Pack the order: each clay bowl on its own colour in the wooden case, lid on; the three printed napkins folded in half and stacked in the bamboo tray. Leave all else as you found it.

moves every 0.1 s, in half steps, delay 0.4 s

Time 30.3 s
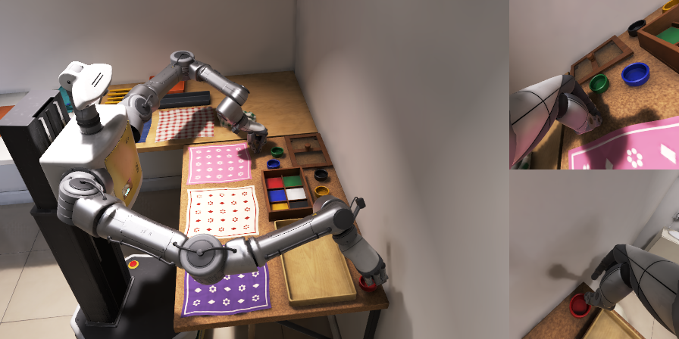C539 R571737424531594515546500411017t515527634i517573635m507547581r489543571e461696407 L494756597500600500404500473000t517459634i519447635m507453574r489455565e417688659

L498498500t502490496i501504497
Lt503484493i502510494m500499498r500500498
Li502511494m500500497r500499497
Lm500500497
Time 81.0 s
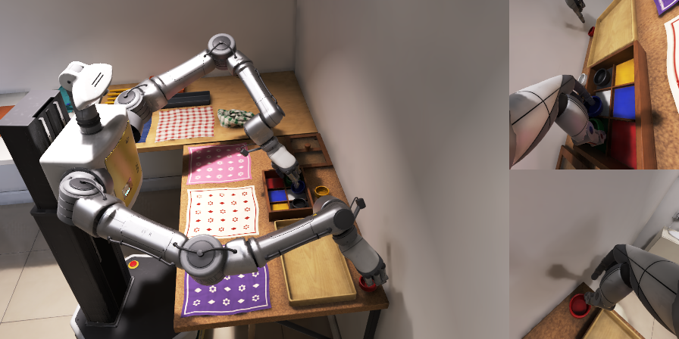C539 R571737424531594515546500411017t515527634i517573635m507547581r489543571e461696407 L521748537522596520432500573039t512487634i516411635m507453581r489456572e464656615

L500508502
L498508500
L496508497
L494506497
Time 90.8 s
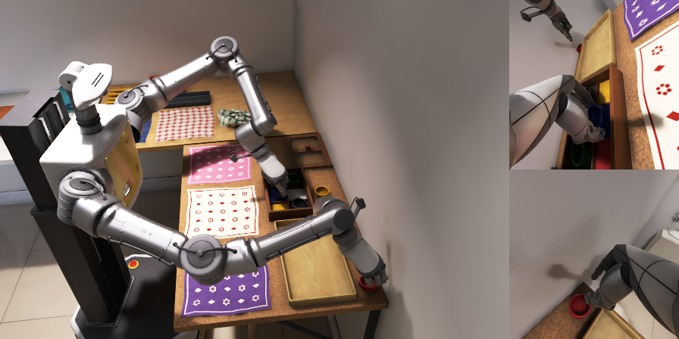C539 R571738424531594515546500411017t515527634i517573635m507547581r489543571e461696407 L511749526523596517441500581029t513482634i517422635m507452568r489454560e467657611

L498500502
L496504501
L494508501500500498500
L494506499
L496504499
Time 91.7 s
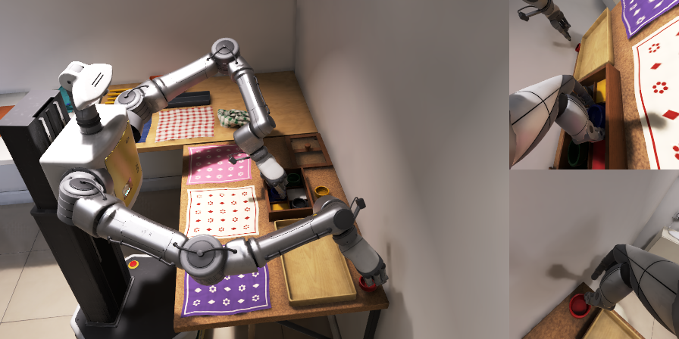C539 R571738424531594515546500411017t515527634i517573635m507547581r489543571e461696407 L510751526524596517441500581029t513482634i517422635m507452568r489454560e467659611

hold
L498502500
L498504500
hold
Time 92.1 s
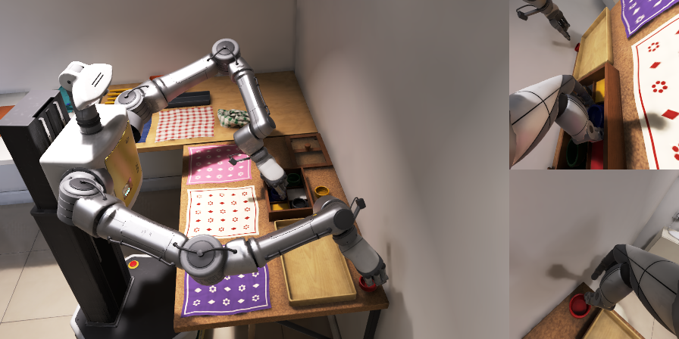C539 R571738424531594515546500411017t515527634i517573635m507547581r489543571e461696407 L510752526524596517441500581029t513482634i517422635m507452568r489454560e467659611

L498504502
L498506502
L498498500
hold
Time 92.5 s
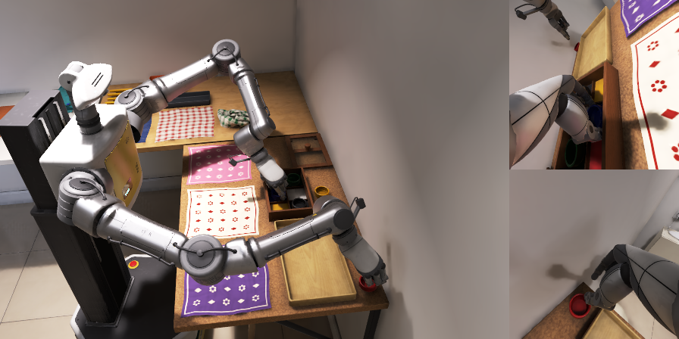C539 R571737424531594515546500411017t515527634i517573635m507547581r489543571e461696407 L511753526524596517441500581028t513482634i517423635m507452568r489454560e468660611

hold
hold
hold
hold
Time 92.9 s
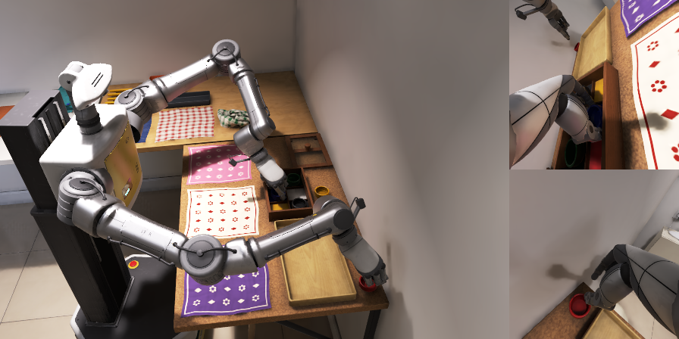C539 R571738424531594515546500411017t515527634i517573635m507547581r489543571e461696407 L511753526524596517441500581028t513482634i517423635m507452568r489454560e468660611

L498500502t501491499i500507499r500499500
Lt500496500i500503500
Lt500501500i501500500r500501500
L498500502i501500500r500501500
Lt500501500i500499500
Li500499500
Lt500502500i500498500
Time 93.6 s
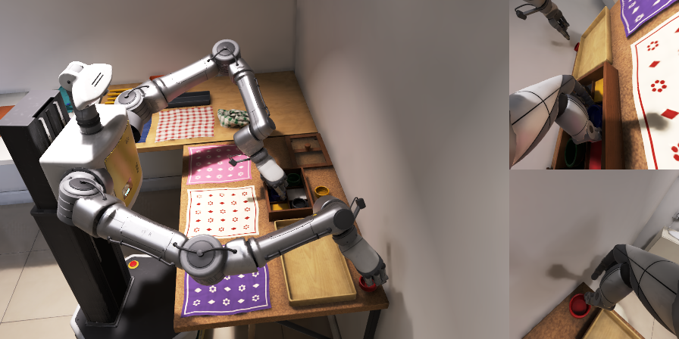C539 R571737424531594515546500411017t515527634i517573635m507547581r489543571e461696407 L510753526524596517441500581029t513482634i516422635m507452568r489453560e468660611

Lt499506500i500492500m500500502r500500502
Lt499507499i500489500m500501506r500501506
Li500487500m500500506
Lt499508500i500486501m500500507r500501506
L498500500i500485500m500500506r500501505
Lt499508500i500484500m500501505r500501504
Lt499509500i500484500
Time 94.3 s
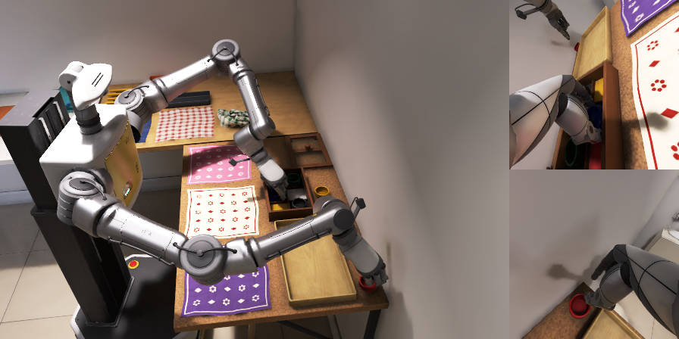C539 R571737424531594515546500411017t515527634i517573635m507547581r489543571e461696407 L510753526524596517441500581031t513484634i517420635m507452571r489455563e467660611

Lt498510500i500483500
Li500483500r500500501
Lt498511500i500482500
Li500481500
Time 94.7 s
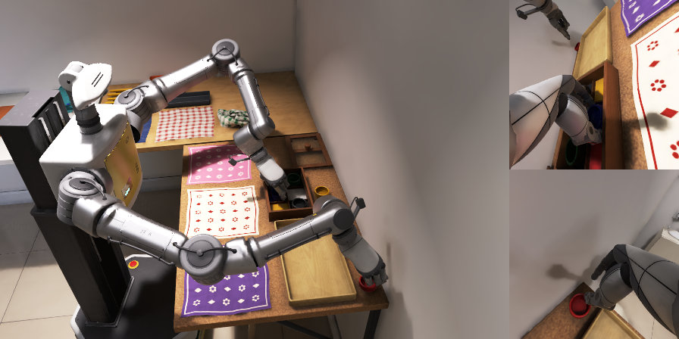C539 R571737424531594515546500411017t515527634i517573635m507547581r489543571e461696407 L510753526524596517441500580033t513485633i516417635m507453580r489456570e467660611

Lt498511500i500480500
Lt498512500
Li501479499
Lt498513500
L498504498i501478499
L498502498t498514500i501477498
L498500498
L498500498t498511499i501481497
L498496498t501496500i500501500
L496494497t502490500i500506501
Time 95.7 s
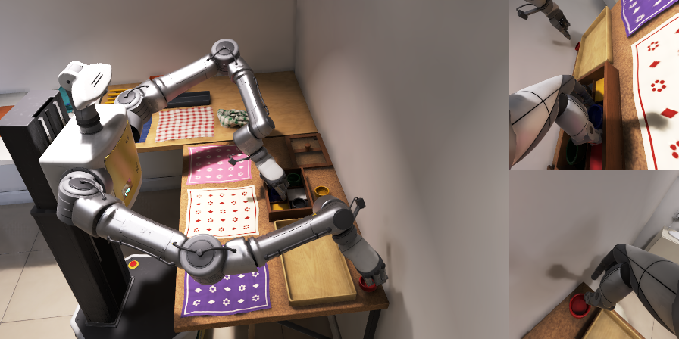C539 R571737424531594515546500411017t515527634i517573635m507547581r489543571e461696407 L510752526524595518440500580035t513486634i516415636m507453580r489456571e467660611

L496492497t502489500i500509501
L496490499t501497500i500506500
L496488499t501497500i500505500
L496488499t500501500i500501500
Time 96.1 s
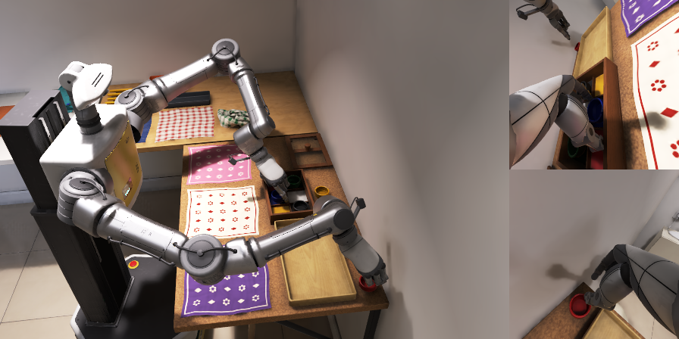C539 R571737424531594515546500411017t515527634i517573635m507547581r489543571e461696407 L510752526524596517441500581057t511499634i516398634m507453580r489456571e467659611

L498486500t500495500i500505500m500500499r500500499
L498486500t500502500i500501500m499500500
L496486499t500499500i500502500m500500501r500501500
L496488499t500499500i500503500m500500501r500500501
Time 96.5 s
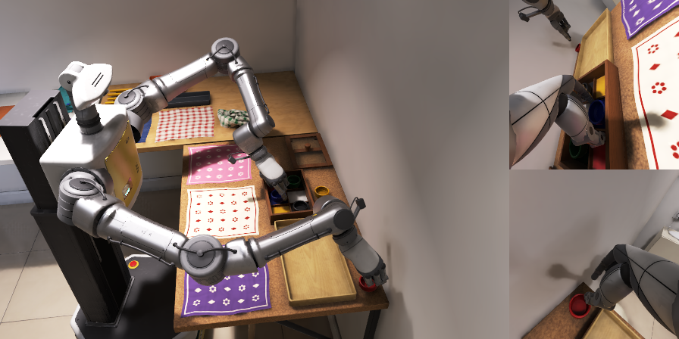C539 R571737424531594515546500411017t515527634i517573635m507547581r489543571e461696407 L510750526524596517441500581042t512489634i516409635m507453580r489456571e467658611

L496490499t500502500i500501500
Lt500499500
Li500502500r500500499
Lt500502500i500499500r500500499
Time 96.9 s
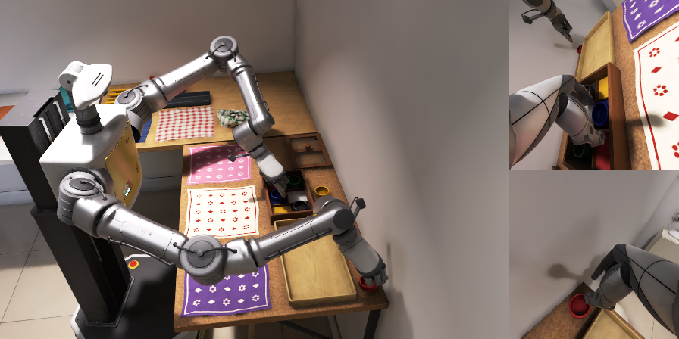C539 R571737424531594515546500411017t515527634i517573635m507547581r489543571e461696407 L510748526524596517441500581040t512488634i516411635m506453580r489457571e466657612

Lt500499500
Lt500499500i500497500
L498492500t500499500r500500501
L498484500
L502474500498498502500
L508464499495496503500
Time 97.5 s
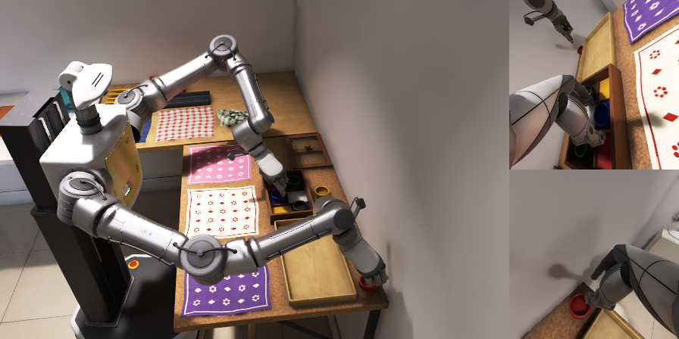C539 R571737424531594515546500411017t515527634i517573635m507547581r489543571e461696407 L509747526524596517441500581039t512488634i516413635m507453580r489457571e466656612

L522470501491490507500
L538486504486484510500
L548496505484480512500
L550498505482480512500
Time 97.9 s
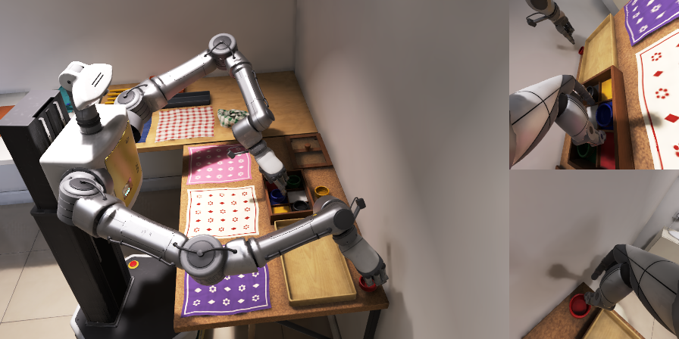C539 R571738424531594515546500411017t515527634i517573635m507547581r489543571e461696407 L510744526523596517441500580039t512487634i516411635m507453580r489457572e465654612

L550498505482482512500
L549498507484482512500
L548498505484480510500
L548500505484480510500e511526494
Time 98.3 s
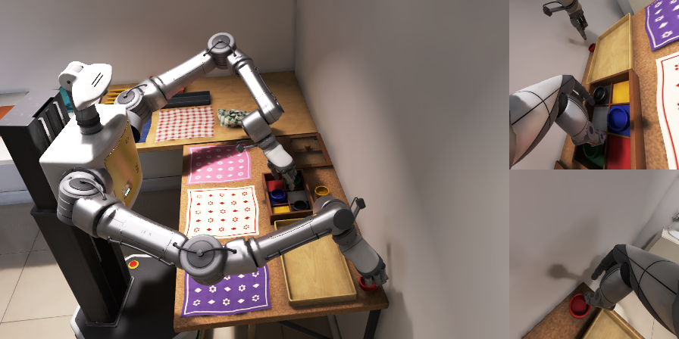C539 R571737424531594515546500411017t515527634i517573635m507547581r489543571e461696407 L517740526515598511432502573039t512487634i516411635m507453580r489457572e464655613

L548500505482480512500e511528494
L547498507482480512500
L549498507484480512500
L547500507484482510500
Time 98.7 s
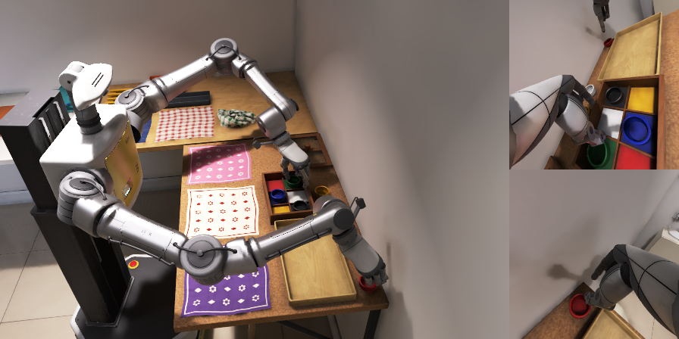C539 R571737424531594515546500411017t515527634i517573635m507547581r489543571e461696407 L528740527505600500422504562039t512487634i516411635m507453580r489457572e466661614

L548500505484480510500
L547498507482480510500
L540506506484484510500
L528520504489488506500
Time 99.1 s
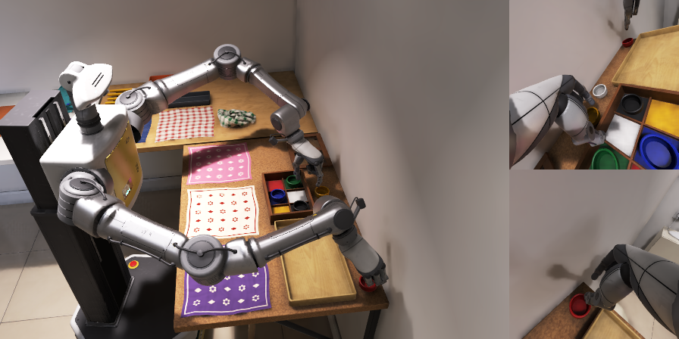C539 R571737424531594515546500411017t515527634i517573635m507547581r489543571e461696407 L539740528496599488413503550039t512487634i516411635m507453580r489457572e468666613

L516522500493492503500
L504520501
L498510500
hold
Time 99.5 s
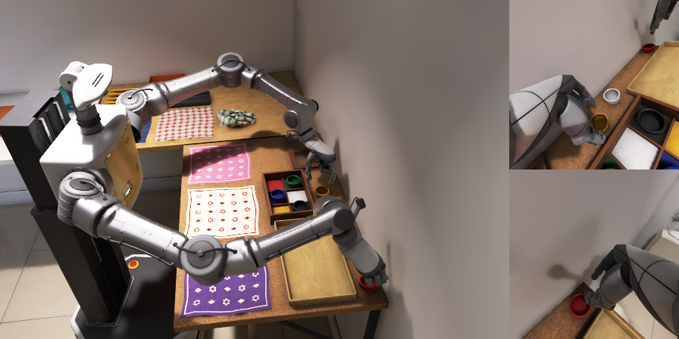C539 R571737424531594515546500411017t515527634i517573635m507547581r489543571e461696407 L549741529491596475407501537039t512487634i516411635m507453580r489457572e470674611

hold
hold
hold
L498500500
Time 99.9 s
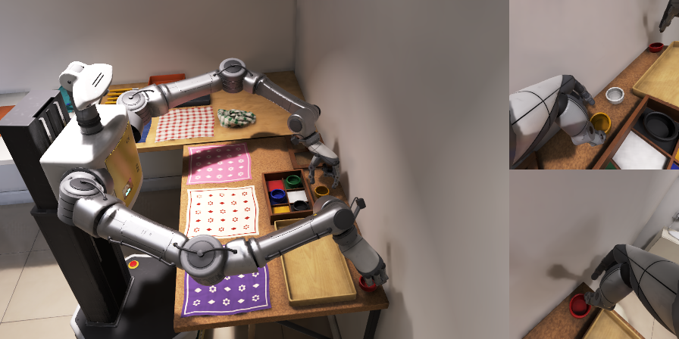C539 R571737424531594515546500411017t515527634i517573635m507547581r489543571e461696407 L551745529490595472406500534039t512487634i516411635m507453580r489457572e471678611

L496502499
L496506497
L496508497
L498510500
L498510500
L498508500
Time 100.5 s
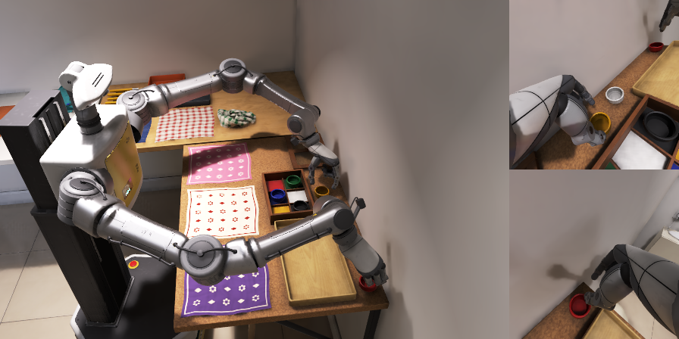C539 R571737424531594515546500411017t515527634i517573635m507547581r489543571e461696407 L551746529490595472406500534039t512487634i516411635m507453580r489457572e471678610

L496508499
L496510499
L498510500
L498510500
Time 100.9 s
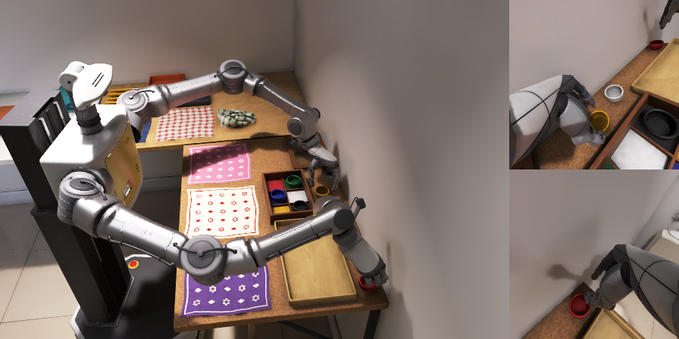C539 R571737424531594515546500411017t515527634i517573635m507547581r489543571e461696407 L551748528490595472406500534039t512487634i516411635m507453580r489457572e471679610

L496510499
L496510499
L498508500
L498508500
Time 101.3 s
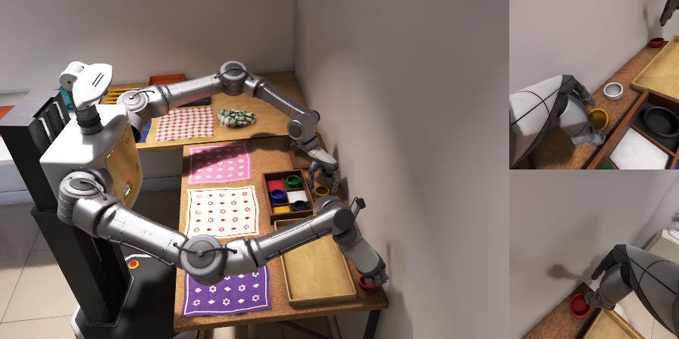C539 R571737424531594515546500411017t515527634i517573635m507547581r489543571e461696407 L551751528490595472406500534039t512487634i516411635m507453580r489457572e472681610

L498504500
L498502500
hold
hold
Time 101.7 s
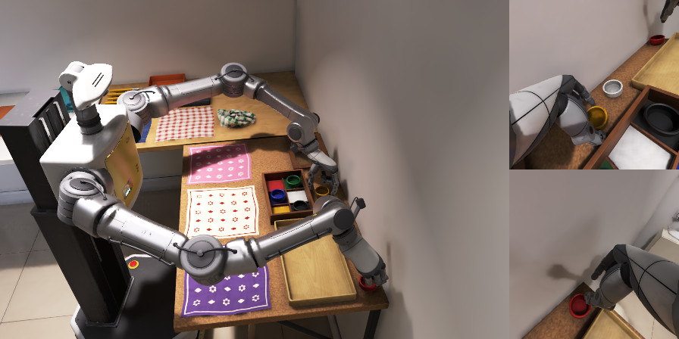C539 R571737424531594515546500411017t515527634i517573635m507547581r489543571e461696407 L551753528490595472406500534039t512487634i516411635m507453580r489457572e472682610

Lt500502500
Lt500498500i500504500
Li500505500
Li500505500
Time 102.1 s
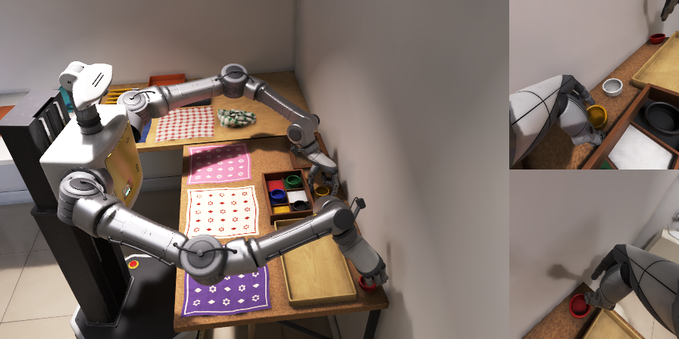C539 R571737424531594515546500411017t515527634i517573635m507547581r489543571e461696407 L551754528490595472406500534039t512487634i516411635m507453580r489457572e472683610

Lt501498500i500505500
Li500505500
Lt501498500i500505500
Lt501497500i500505500
Lt501497500i500505500
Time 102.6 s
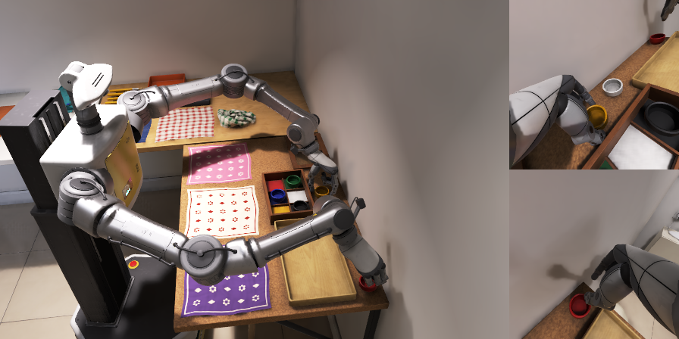C539 R571737424531594515546500411017t515527634i517573635m507547581r489543571e461696407 L551754528490595472406500534035t513486634i516416635m507453580r489457572e472683610

Lt499500500i500501500
Lt500495500i500505499m500500499r500500499
Lt501491499i501509498m500500496r500500497
Lt501489499i501509498
Lt501489498i501510498m500500496r500500497
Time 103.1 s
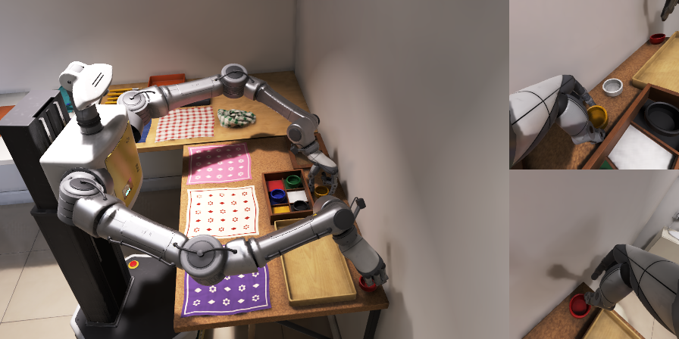C539 R571737424531594515546500411017t515527634i517573635m507547581r489543571e461696407 L551754528490595472406500534030t513484634i517422636m507453580r489457572e472683610

Lt501489498m500500497r500500497
Lt501489498i501510498m500500497r500500497
Lt501489499m500500497r500500497
Lt501490499m500500497r500499497
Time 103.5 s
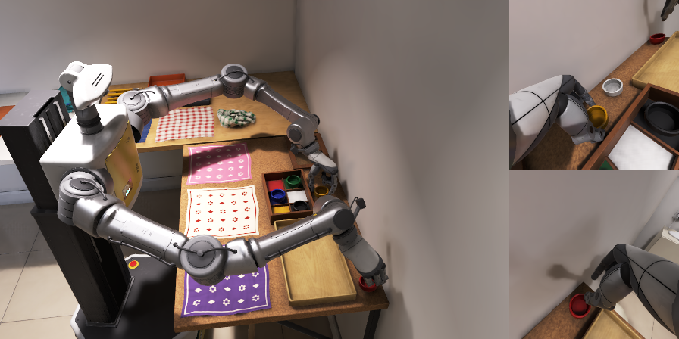C539 R571738424531594515546500411017t515527634i517573635m507547581r489543571e461696407 L551754528490595472406500534028t513483634i517423635m507453577r489456569e472683610

L498494500t501490499m500500497r500499497
L498486500t501489499m500500497r500499497
L498470500t501489499m500499497r500499497
L496456499t501489499
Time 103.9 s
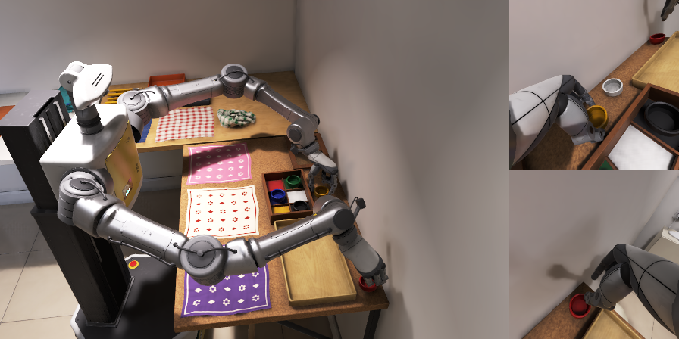C539 R571737424531594515546500411017t515527634i517573635m507547581r489543571e461696407 L551754528490595472406500534028t513482634i517423635m507453573r489456565e472683610

L494442499t501489499m500499498r500499499e498466498
L490434497t501489499m500499499r500499499e498464498
L477442489500504500500t500489499e498474500
L457464475502510500500t500489499e496478501
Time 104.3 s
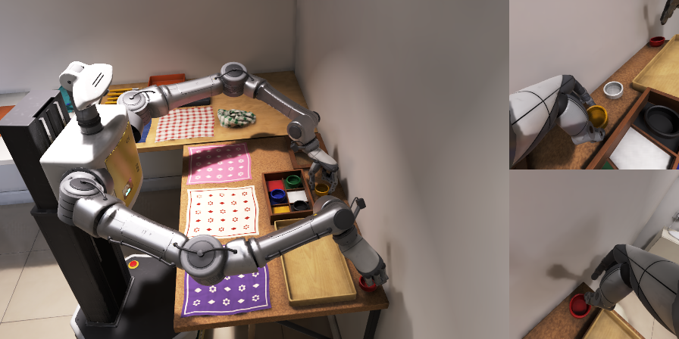C539 R571738424531594515546500411017t515527634i517573635m507547581r489543571e461696407 L551750528490595472406500534028t513482634i517423635m507452569r489455561e472682610

L444482468502512500500t500489498
L438490465500514500500t500489498
L437496464500514500500t500489498
L437498464500514500500t500490499
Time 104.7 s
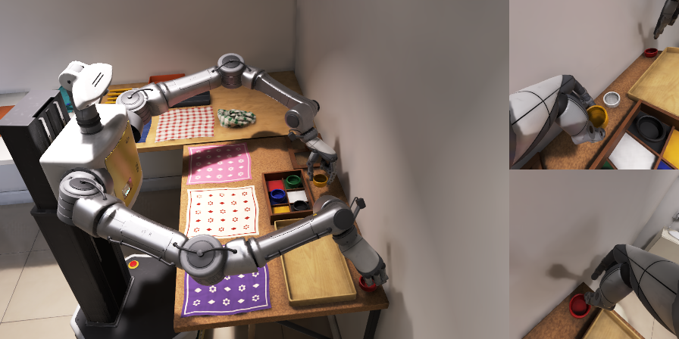C539 R571737424531594515546500411017t515527634i517573635m507547581r489543571e461696407 L547739526490596472407500536029t513483634i517423635m507451567r489454560e470673611

L437500464500514502500t500490499
L438500467500514502500t500490499
L438498467500512500500t500489499
L438496465500512500500t500489499
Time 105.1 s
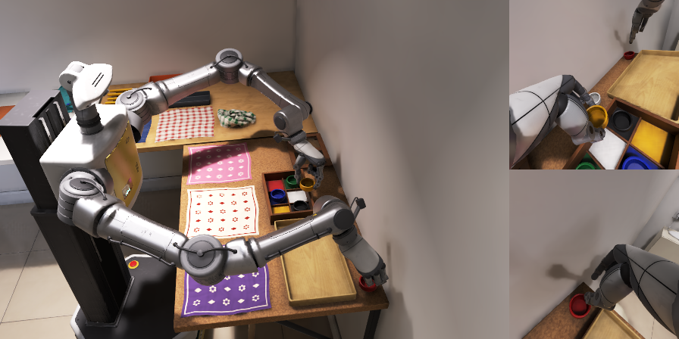C539 R571737424531594515546500411017t515527634i517573635m507547581r489543571e461696407 L535737519488596474411501545029t513482634i517423635m507451567r489454560e469669612

L444504468500512502500t500489499e506494487
L457516475500510502500t500489499e508502485
L474520486500506500500t500489499e508512489
L488518496t500489498
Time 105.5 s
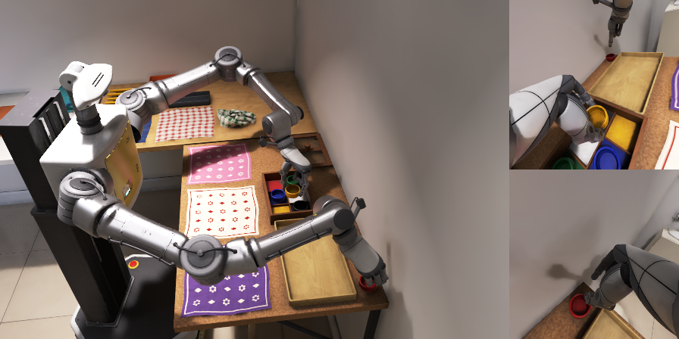C539 R571738424531594515546500411017t515527634i517573635m507547581r489543571e461696407 L522737511485596475415501553029t513483634i517423635m507451567r489454560e469667612

L496510501t500489498
Lt500489498
L498500500t500489499
Lt500490499
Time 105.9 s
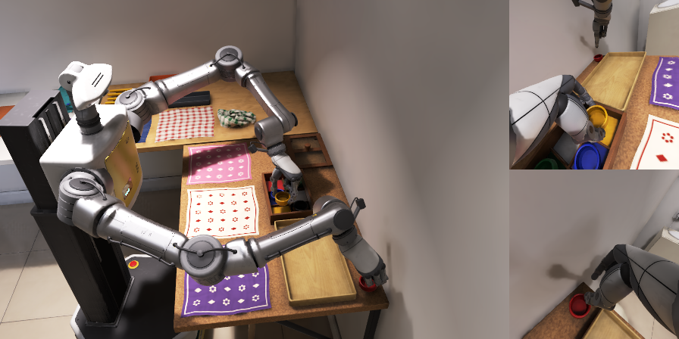C539 R571738424531594515546500411017t515527634i517573635m507547581r489543571e461696407 L514741506483596476419500558029t513483634i517423635m507451567r489454560e470666610

Lt500490499
Lt500489499
L498500500t500489499
L498504500t500489499
L496508499t500489498
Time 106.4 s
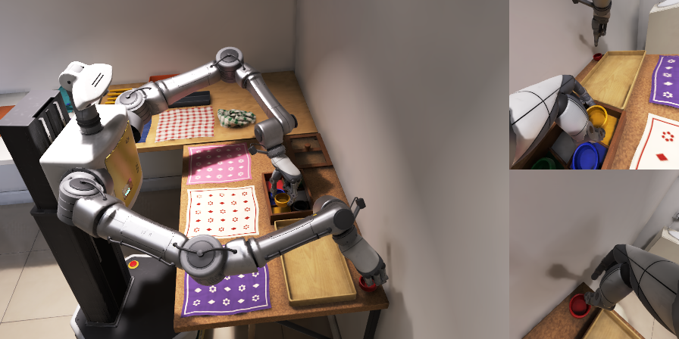C539 R571738424531594515546500411017t515527634i517573635m507547581r489543571e461696407 L514742507483596476419500558029t513483634i517423635m507451567r489454560e470667609

L496510501t500489498
L498510502t500489498
L498508500t500489499
L498508500t500490499
L496510499t500490499
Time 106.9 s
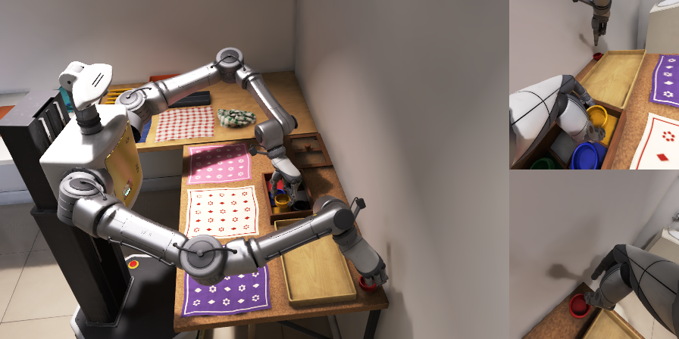C539 R571738424531594515546500411017t515527634i517573635m507547581r489543571e461696407 L514743506483596476419500558029t513483634i517423635m507451567r489454560e470667609

L496510499t500489499
L498510500t500489499
L498510500t500489499
L498510500t500489499
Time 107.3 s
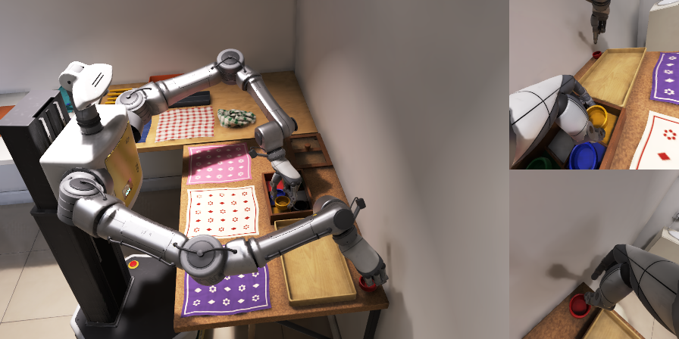C539 R571738424531594515546500411017t515527634i517573635m507547581r489543571e461696407 L514746507483596476419500558029t513483634i517423635m507451567r489454560e471668609

L496508499t500489498
L496508499t500489498
L498510500t500489498
L498510500t500489499
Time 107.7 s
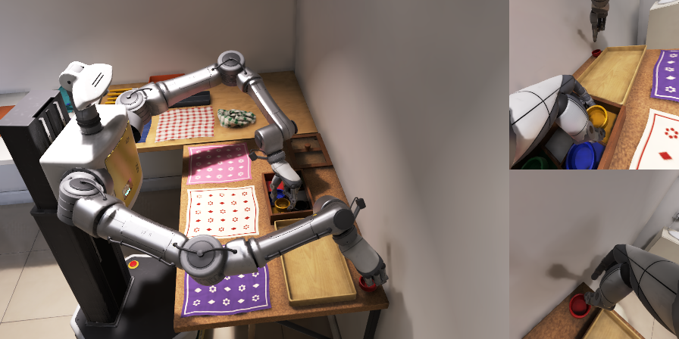C539 R571738424531594515546500411017t515527634i517573635m507547581r489543571e461696407 L514748506483596476419500558029t513483634i517423635m507451567r489454560e471670609

L498508502t500489499
L498504502t500489499
Lt500489499
L496498499t500489499
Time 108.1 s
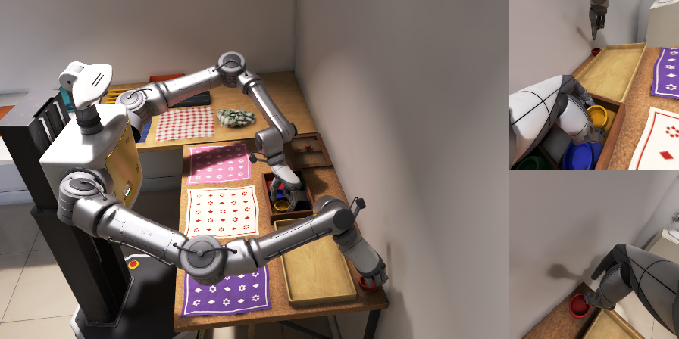C539 R571737424531594515546500411017t515527634i517573635m507547581r489543571e461696407 L514751506483596476419500558029t513482634i517423635m507451567r489454560e471671608

Lt500489499
Lt500489498
L498498500t500490499
Lt500495499i500505499
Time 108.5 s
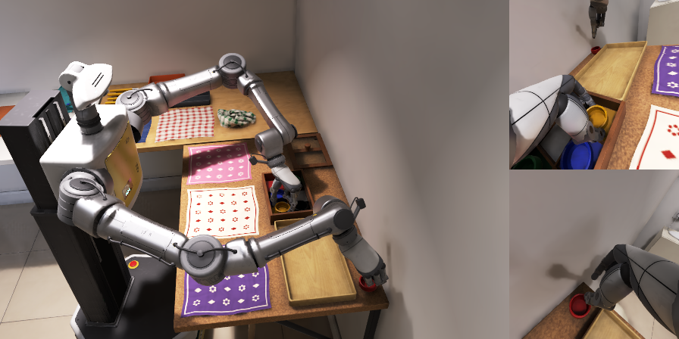C539 R571737424531594515546500411017t515527634i517573635m507547581r489543571e461696407 L514752506483596476419500558029t513483634i517423635m507451567r489454560e472672608

L496498501t500500501i500499500
Lt500501500
hold
L498496502t500501500i500499500
Lt500501500
L498494500t499504500i500494500m500500501r500501501
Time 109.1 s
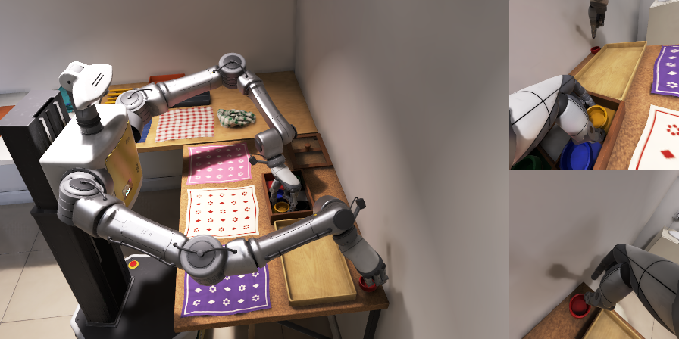C539 R571738424531594515546500411017t515527634i517573635m507547581r489543571e461696407 L514752506483596476419500558031t513484634i516422635m507451567r489454560e472672608

L498494500t500503500i500493500m500501506r500502505
L498492502t500501500m500502508r500501507
L498492502t501498500m500502508r500500507
L498492500m500500506r500501506
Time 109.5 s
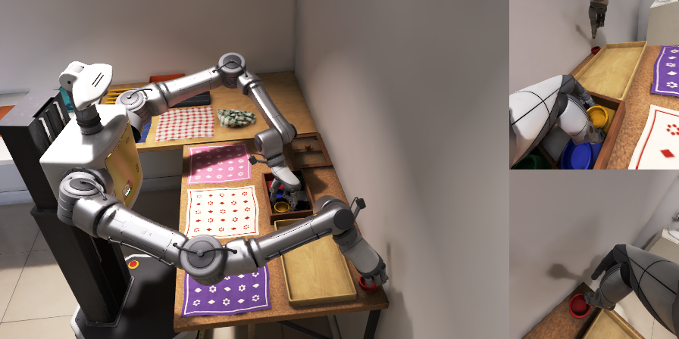C539 R571738424531594515546500411017t515527634i517573635m507547581r489543571e461696407 L514752507483596476419500558033t513485634i516420635m507451568r489454560e471672608

L498492500m500500504
L498492502
L498490502r500500501
L498488502m500500501
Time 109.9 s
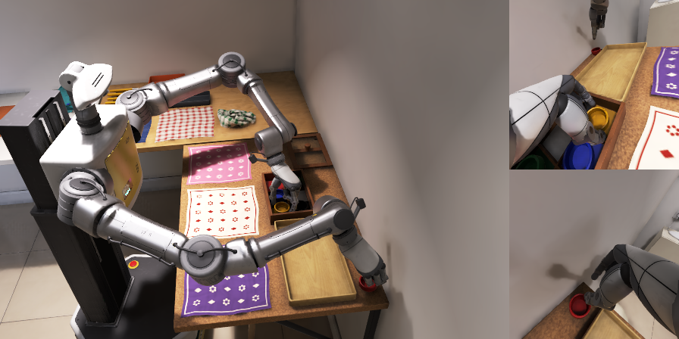C539 R571737424531594515546500411017t515527634i517573635m507547581r489543571e461696407 L514750507483596476419500558036t513486634i516414635m507454577r489455568e471671609

L498488500
L498488500
L498488502
L498488502
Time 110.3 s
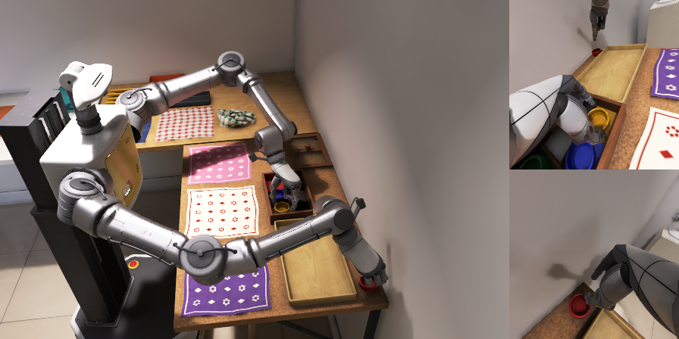C539 R571738424531594515546500411017t515527634i517573635m507547581r489543571e461696407 L514749507483596476419500558036t513485634i516414635m507453579r489456571e471671609

L498488502
hold
L498496500
hold
